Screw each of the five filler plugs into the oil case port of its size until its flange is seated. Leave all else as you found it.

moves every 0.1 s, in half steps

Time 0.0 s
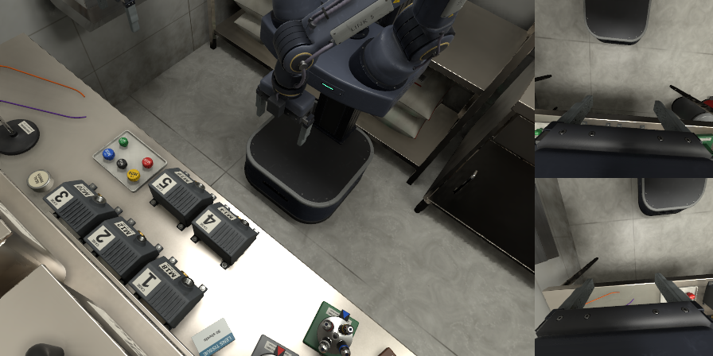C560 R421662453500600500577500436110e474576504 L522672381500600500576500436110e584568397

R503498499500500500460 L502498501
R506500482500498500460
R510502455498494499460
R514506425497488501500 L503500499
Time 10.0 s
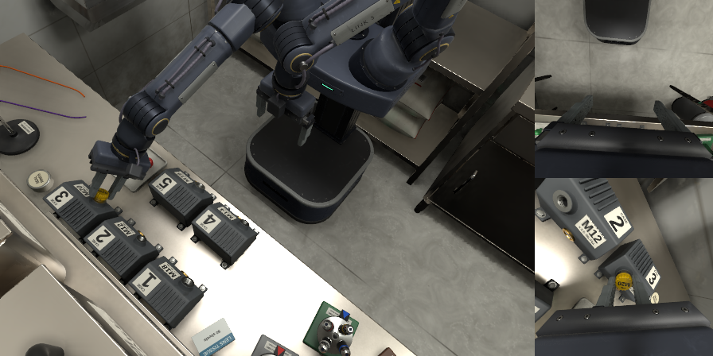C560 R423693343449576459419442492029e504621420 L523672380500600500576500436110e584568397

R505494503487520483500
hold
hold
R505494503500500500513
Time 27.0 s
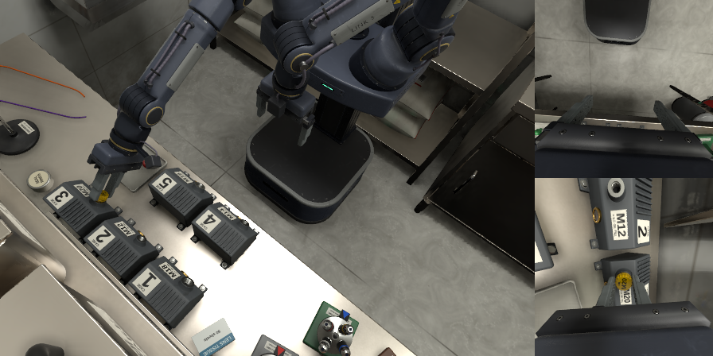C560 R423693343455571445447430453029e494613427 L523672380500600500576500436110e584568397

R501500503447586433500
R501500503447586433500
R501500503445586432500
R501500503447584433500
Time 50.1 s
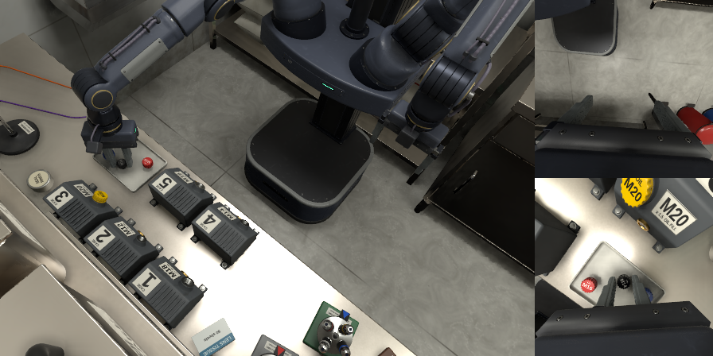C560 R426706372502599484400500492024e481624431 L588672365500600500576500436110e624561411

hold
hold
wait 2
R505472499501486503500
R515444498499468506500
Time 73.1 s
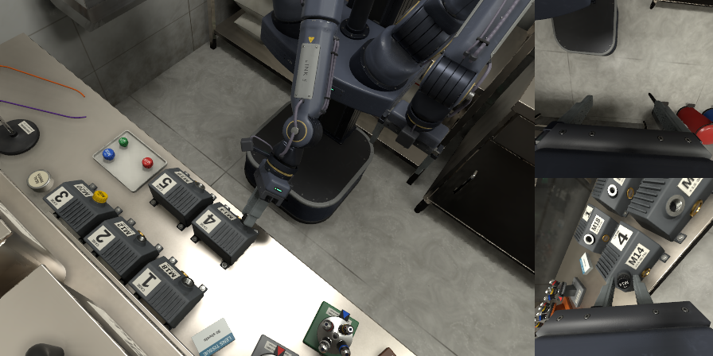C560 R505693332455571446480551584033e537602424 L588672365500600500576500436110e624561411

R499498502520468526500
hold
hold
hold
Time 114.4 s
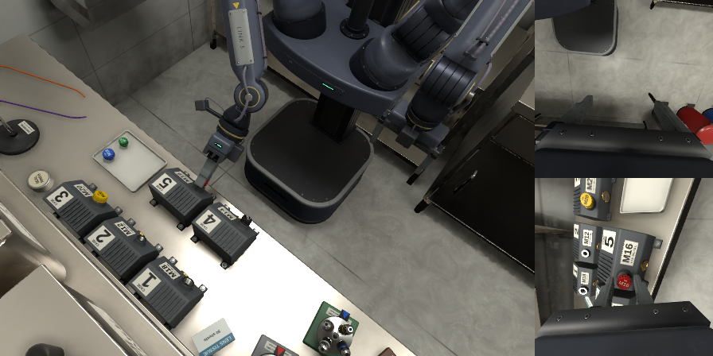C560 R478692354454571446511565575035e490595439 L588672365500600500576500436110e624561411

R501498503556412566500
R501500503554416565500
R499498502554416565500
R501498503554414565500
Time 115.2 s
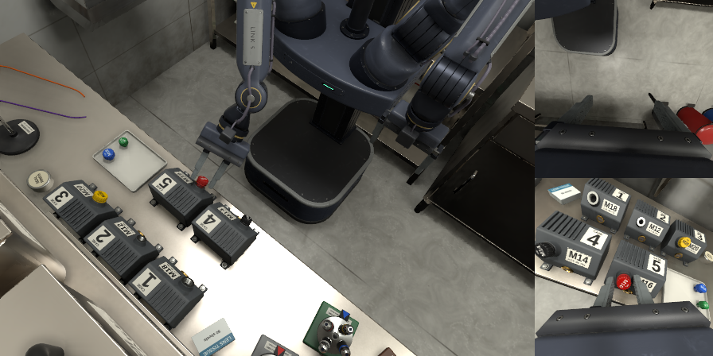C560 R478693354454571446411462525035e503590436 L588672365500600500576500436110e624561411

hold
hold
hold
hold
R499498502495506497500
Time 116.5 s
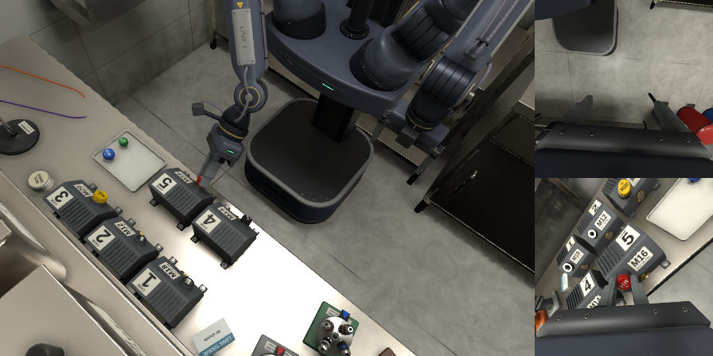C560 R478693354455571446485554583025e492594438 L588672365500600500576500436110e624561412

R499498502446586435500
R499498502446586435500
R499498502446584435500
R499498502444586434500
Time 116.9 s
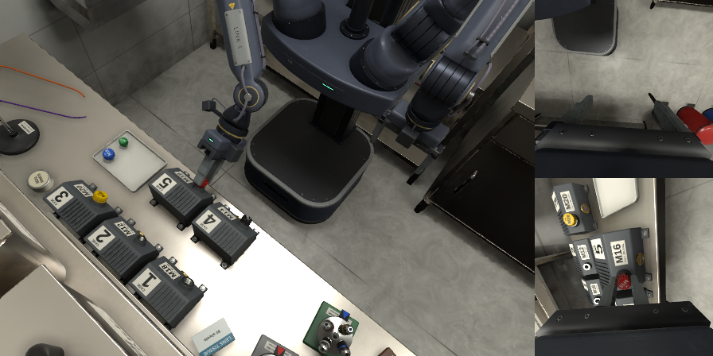C560 R478693354455571446559569542025e486597440 L588672365500600500576500436110e624561412

R499498502444586434500e465526507
R499498502446584435500
R499498502444586434500
R499498502446586435500
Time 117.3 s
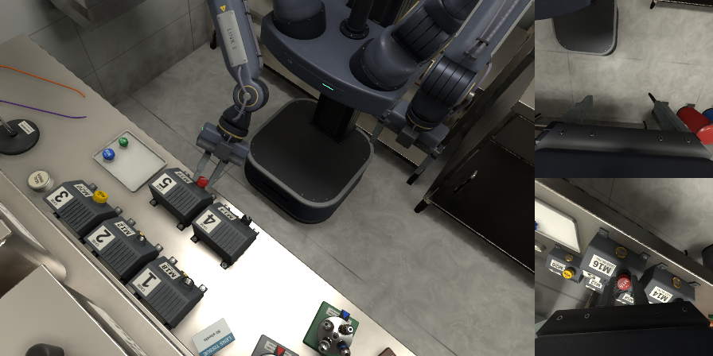C560 R478693354454571446589533468025e479602442 L588672365500600500576500436110e624561411

R499498502446586435500
R499498502444586434500
R499498502446584435500e467538508
R499498502446584435500
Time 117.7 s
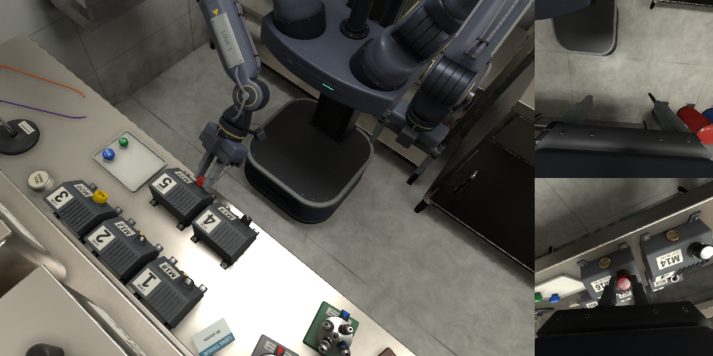C560 R478693354455571446552472420025e473609444 L588672365500600500576500436110e624561411

R499498502444588434500
R499498502450580440500
R499498502466552459500
hold
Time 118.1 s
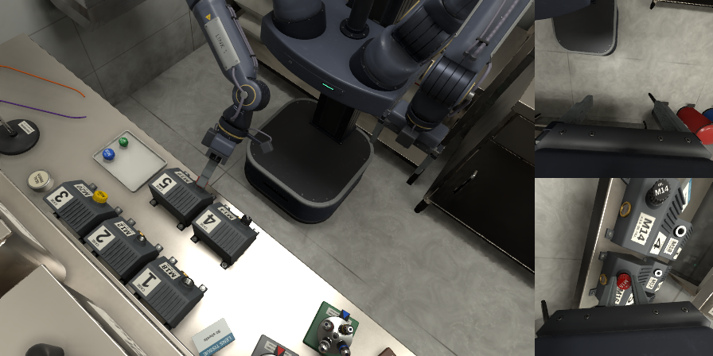C560 R478693354455571446488435425025e468616445 L588672365500600500576500436110e624561411

hold
hold
R499498502500500500510
hold
hold
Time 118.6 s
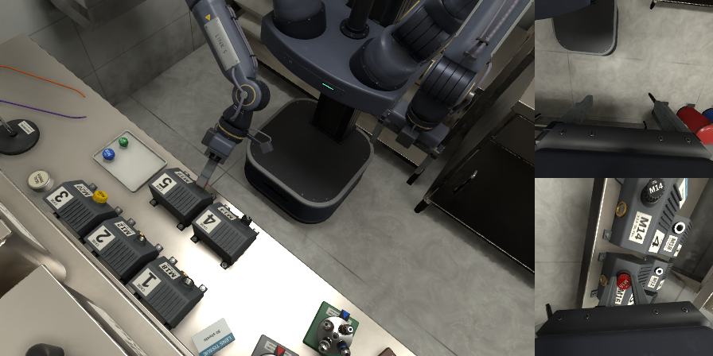C560 R478693354455571446486434426025e468616445 L588672365500600500576500436110e624561411

hold
hold
R501500503
R502500504514480515500
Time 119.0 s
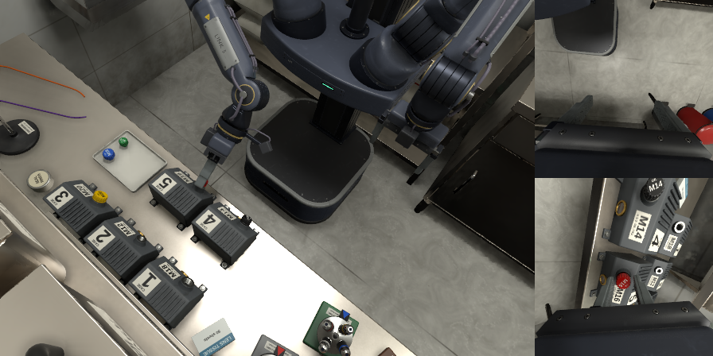C560 R478693354455571446486434426035e468616445 L588672365500600500576500436110e624561411

R502498504534446541500
R502498501549422559500
R502498501554414565500e527468490
R502498501556414566500
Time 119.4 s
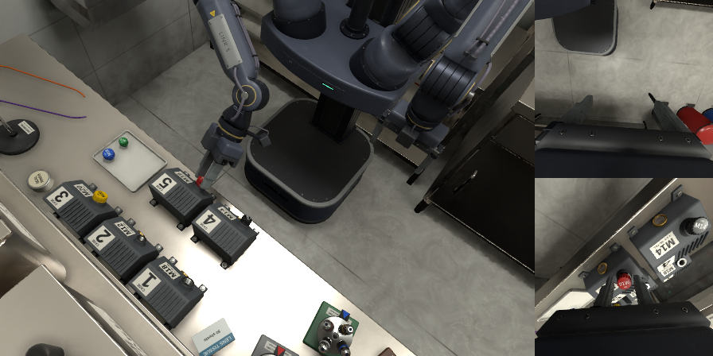C560 R478693354455571446546466418035e472610444 L588672365500600500576500436110e624561411

R499498502556414566500
R499498502555412568500
R501498503555412568500
R501498503556414566500
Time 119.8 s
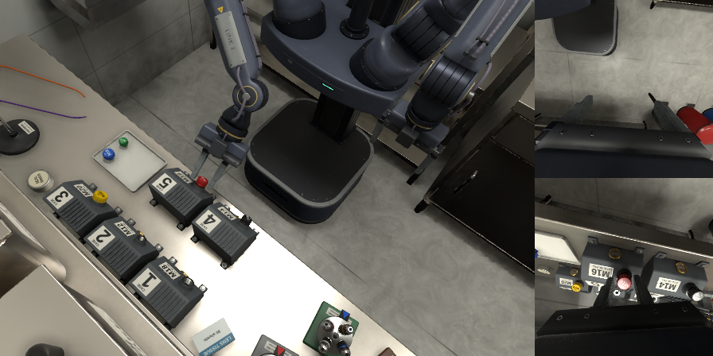C560 R478693354454570446588528463035e479603442 L588672365500600500576500436110e624561411

R501498503554416565500
R499498502554416565500e526482492
R501498503556414566500
R501498503554416565500
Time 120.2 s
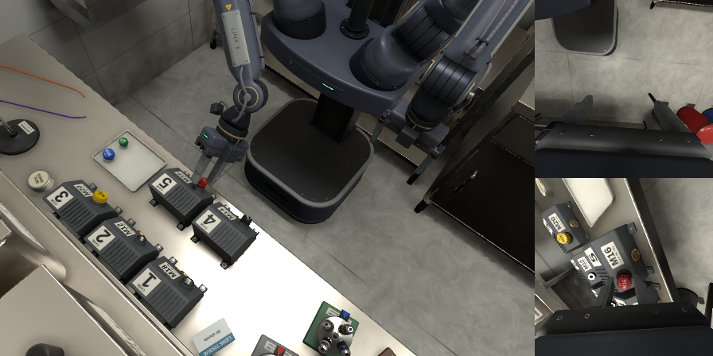C560 R478693354455571446564568536035e485598440 L588672365500600500576500436110e624561411

R501498503554414565500
R499498502554414565500
R499498502553414567500
R501498503553414567500
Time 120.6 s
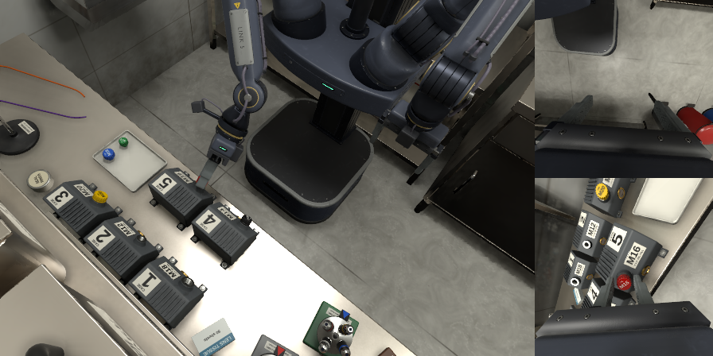C560 R478693354455571446491557582035e492594438 L588672365500600500576500436110e624561411

R501498503554416565500
R501498503554416565500e527492493
R501498503556414566500
R501498503555414568500
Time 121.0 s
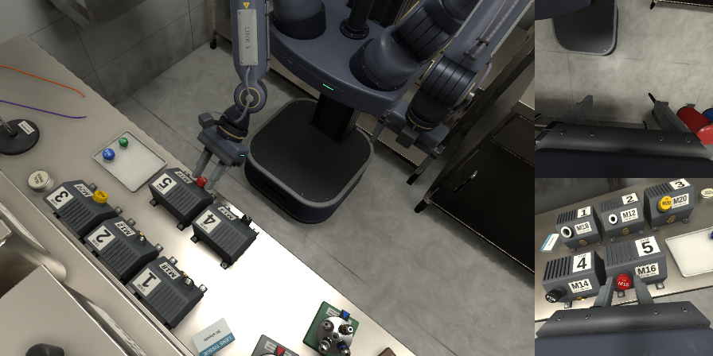C560 R478693354455571446425503566035e499592437 L588672365500600500576500436110e624562412

R499496502553414567500
R499500502542434551465
R501500503521468524500
R501498503506492506500
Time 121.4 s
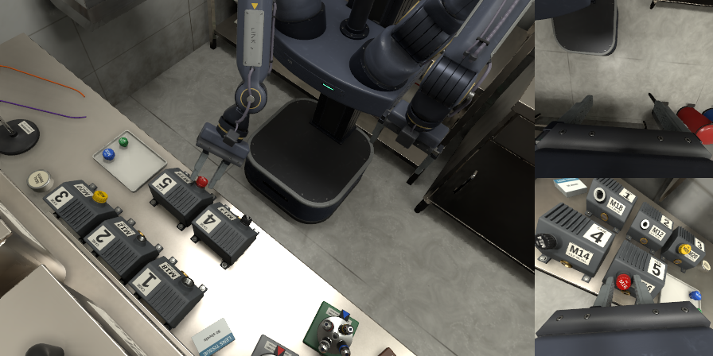C560 R478693354454571446411459522035e504591435 L588672365500600500576500436110e624562412

hold
hold
hold
R499498502488520486500
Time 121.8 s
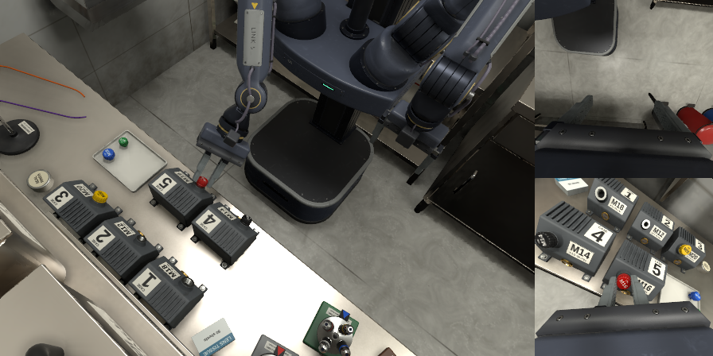C560 R478693354455571446411459521025e504590435 L588672365500600500576500436110e624562412

R499498502465552461500
R499498502450576443500
R499498502444586434500
R499498502444586434500
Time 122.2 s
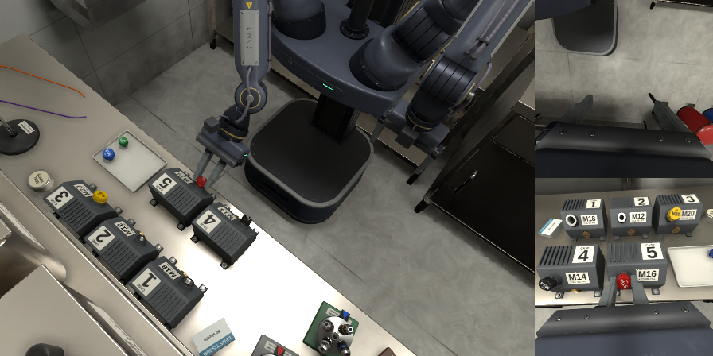C560 R478693354455571446427505568025e499592437 L588672365500600500576500436110e624562412

R499498502444586434500e461514507
R499498502444588434500
R499498502444588434500
R499498502444586434500
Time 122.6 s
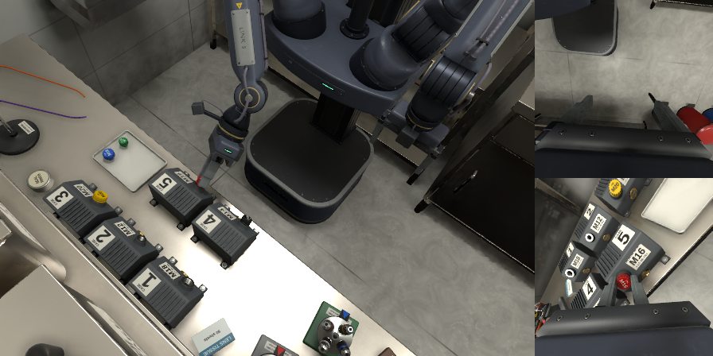C560 R478693354455571446495559581025e492594438 L588672365500600500576500436110e624561411

R499498502446584435500
R499498502446586435500
R499498502446586435500
R499498502446586435500
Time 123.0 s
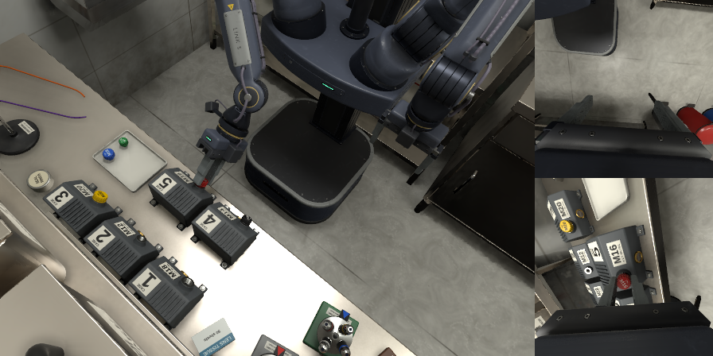C560 R478693354455571446566568533025e485598440 L588672365500600500576500436110e624561411

R499498502444588434500e464526509
R499498502444588434500
R499498502446584435500
R499498502446586435500
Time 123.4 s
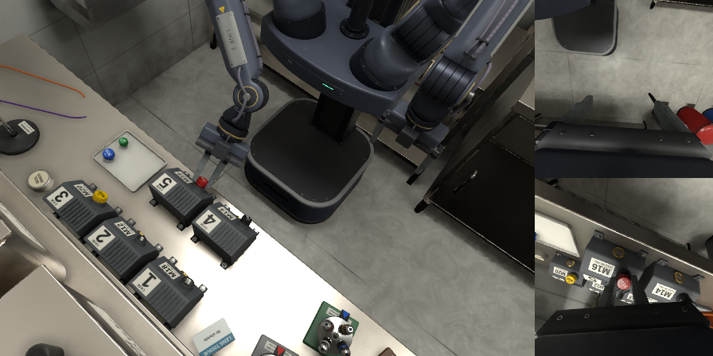C560 R478693354455571446588526460025e478603442 L588672365500600500576500436110e624561411

R499498502444586434500
R499498502444586434500
R499498502445586432500
R499498502446586435500e469542509
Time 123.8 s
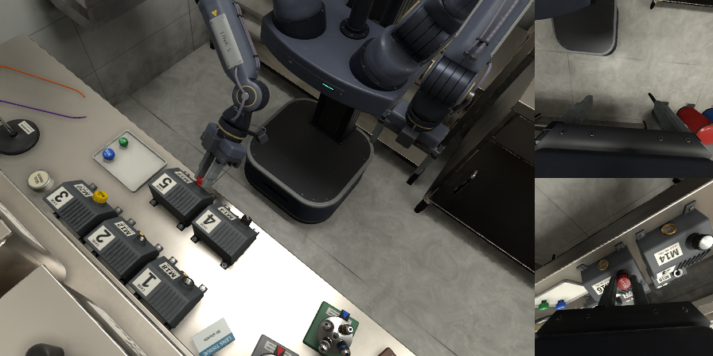C560 R478693354455571446544465417025e472609444 L588672365500600500576500436110e624561411

R499498502444586434500
R499498502456566448500
R499498502479534473500
hold
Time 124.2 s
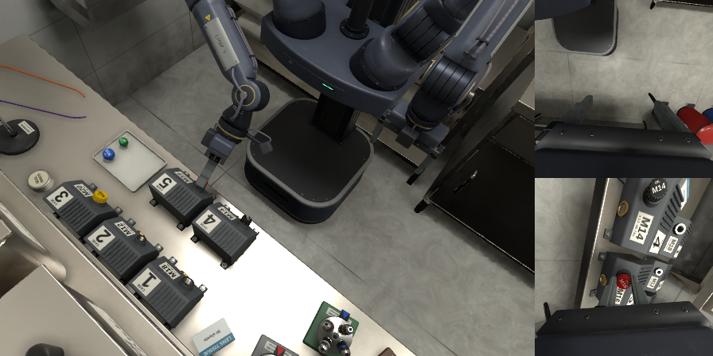C560 R478693354455571446487435425025e468616445 L588672365500600500576500436110e624561411

hold
R499498502500500500510
hold
hold
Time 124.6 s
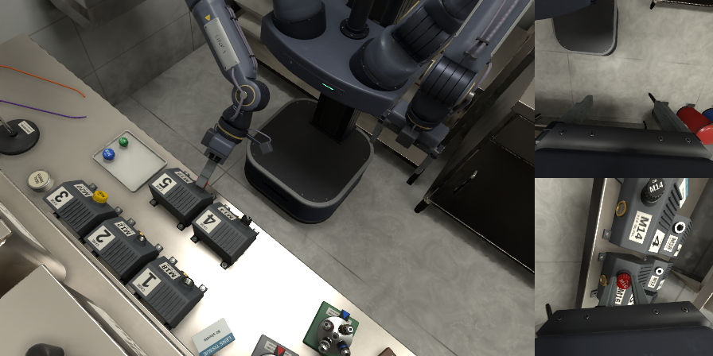C560 R478693354454571446486434426028e468616445 L588672365500600500576500436110e624561411

hold
R503500502504492505500
R503500502523464528500
R501498503544432552500
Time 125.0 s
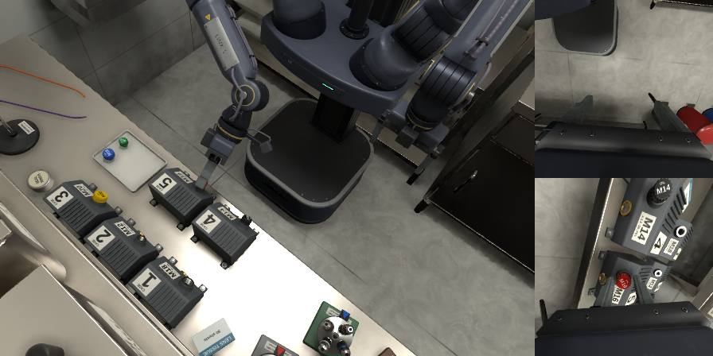C560 R478693354454571446500439421035e469615445 L588672365500600500576500436110e624561411

R501498503553416564500
R501498503554416565500
R502498501554416565500e527472490
R502498501556414566500
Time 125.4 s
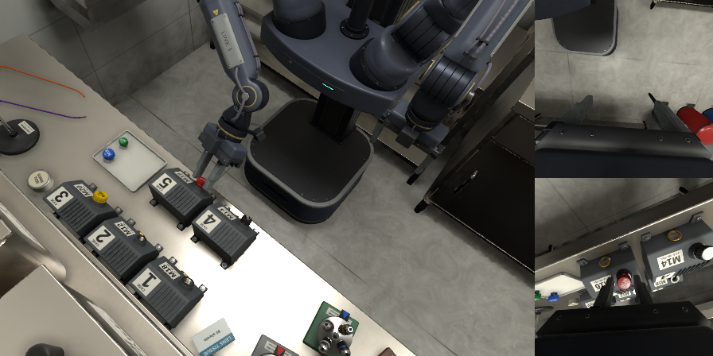C560 R478693354454571446568488428035e475607443 L588672365500600500576500436110e624561411

R501498503556412566500
R499496502555412568500
R501498503555414568500
R501498503556416566500
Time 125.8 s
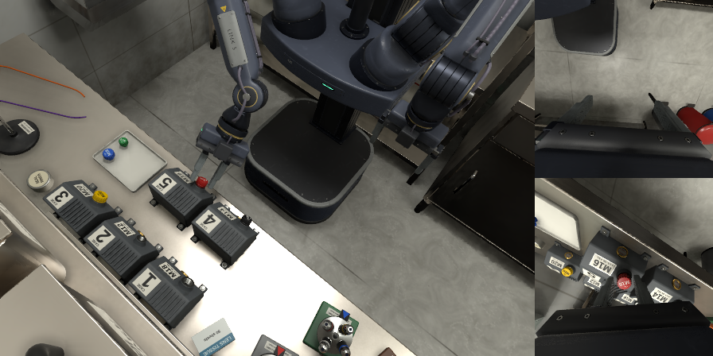C560 R478693354454570446587548489035e481601441 L588672365500600500576500436110e624561411

R501498503556414566500
R499498502554416565500
R501498503554414565500
R501498503554414565500e525486494
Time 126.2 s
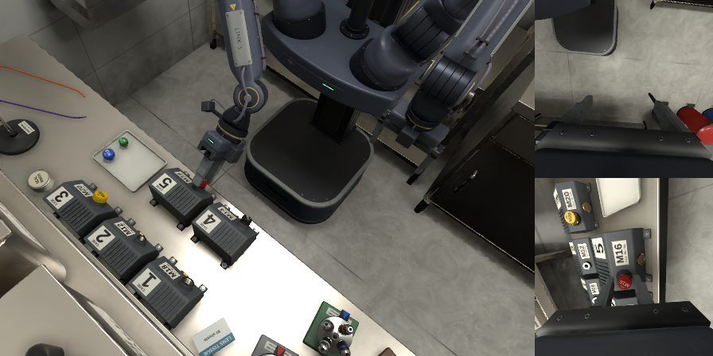C560 R478693354455571446540571558035e489596439 L588672365500600500576500436110e624561411

R501498503556414566500
R499498502555414568500
R500498500553414567500
R501500503556414566500
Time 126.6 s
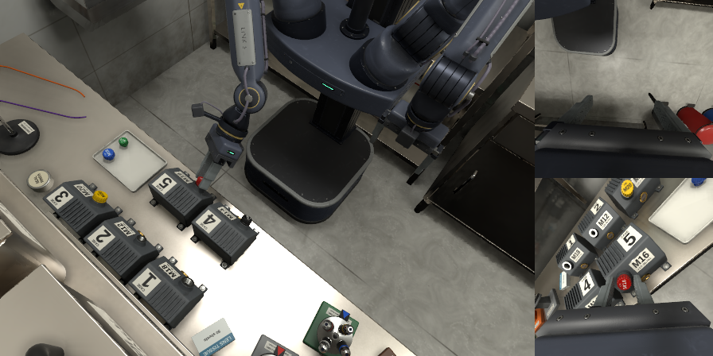C560 R478693354454571446463541584035e495593437 L588672365500600500576500436110e624561411

R501498503556414566500
R501498503556414566500
R501498503555412568500
R501498503552420561465
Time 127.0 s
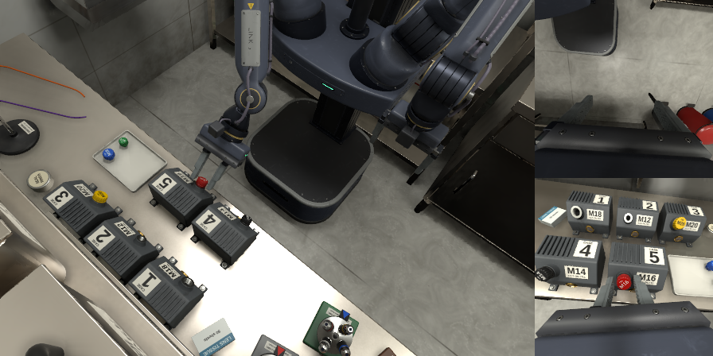C560 R478693354454571446413479545035e503591436 L588672365500600500576500436110e624561411

R499498502531450537500
R499498502
hold
hold
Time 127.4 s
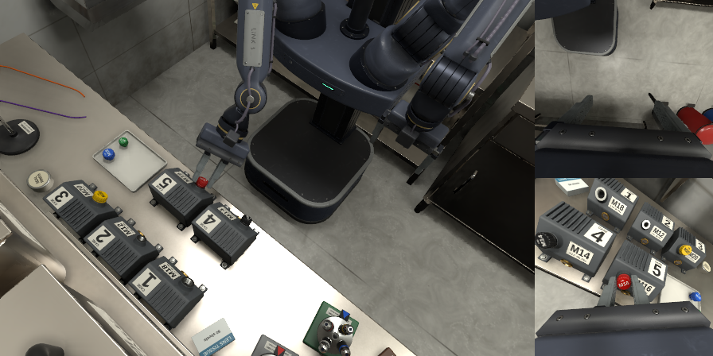C560 R478693354455571446411459521025e505590435 L588672365500600500576500436110e624561411

hold
R499498502496506495500
R499498502479536473500
R499498502458568449500e468508507
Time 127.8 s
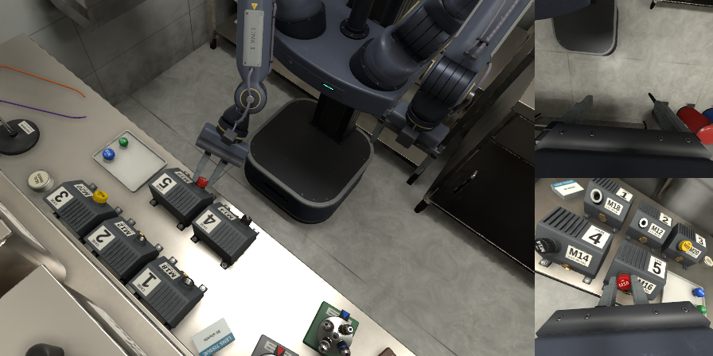C560 R478693354455571446411468533024e504591435 L588672365500600500576500436110e624561411

R499498502446582438500
R499498502444586434500
R499498502446586435500
R499498502446586435500
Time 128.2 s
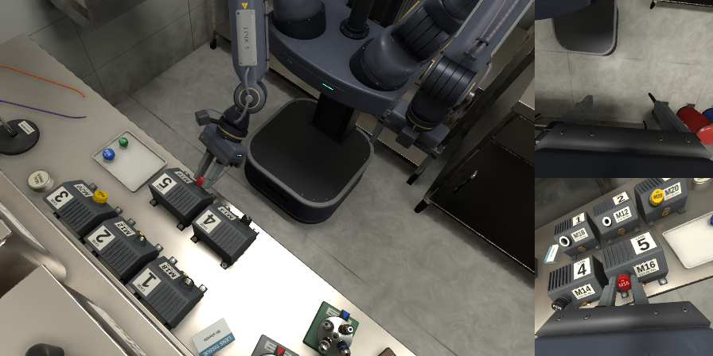C560 R478693354455571446448528581024e496593437 L588672365500600500576500436110e624561411

R499498502446586435500
R499498502444588434500
R499498502444586434500
R499498502446586435500e463520508
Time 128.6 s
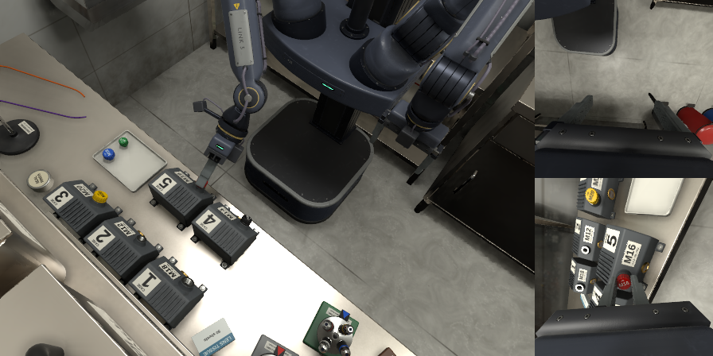C560 R478693354455571446524568569024e490595439 L588672365500600500576500436110e624561411

R499498502444588434500
R499498502444588434500
R499498502446586435500
R499498502446584435500
